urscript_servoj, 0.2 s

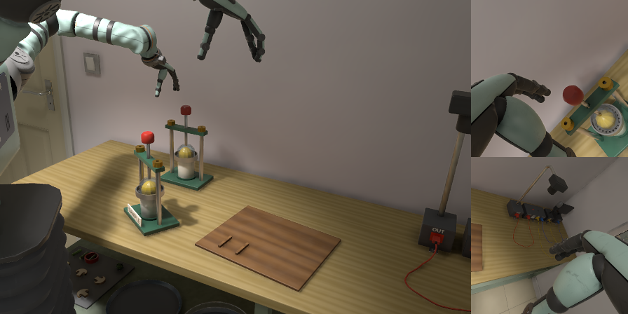R joints 128 55 -93 86 -108 91 -150, 507 -109 588, 0 0 -100, 100 0 0, 81, tips 13 -10 103, 18 89 104, 3 90 105. L joints 53 106 -58 107 90 -79 99, 418 545 354, 1 1 -100, -65 -76 -1, 81, tips 13 11 103, 20 -89 104, 5 -90 105. Torso joints 421. Base. Camera 368 -883 723, 18 90 -39, 98 -18 4
servoj([2.2322, 0.9653, -1.6236, 1.4998, -1.8888, 1.5926, -2.6177]) # right
rq_move(0) # right
set_thumb([0.013, -0.010, 0.103]) # right
set_index([0.018, 0.089, 0.104]) # right
set_middle([0.003, 0.090, 0.105]) # right
servoj([0.9196, 1.8459, -1.0059, 1.8599, 1.5659, -1.3827, 1.7207]) # left
rq_move(0) # left
set_thumb([0.013, 0.011, 0.103]) # left
set_index([0.020, -0.089, 0.104]) # left
set_middle([0.005, -0.090, 0.105]) # left
set_torso([0.421])
set_base([0.000, 0.000, 0.0000])

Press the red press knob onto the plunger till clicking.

servoj([2.2294, 0.9604, -1.6243, 1.4931, -1.8890, 1.5906, -2.6193]) # right
servoj([0.9161, 1.8923, -1.0016, 1.9261, 1.5931, -1.3925, 1.7497]) # left
set_thumb([0.012, 0.010, 0.103]) # left
set_index([0.020, -0.090, 0.104]) # left
set_middle([0.006, -0.090, 0.105]) # left
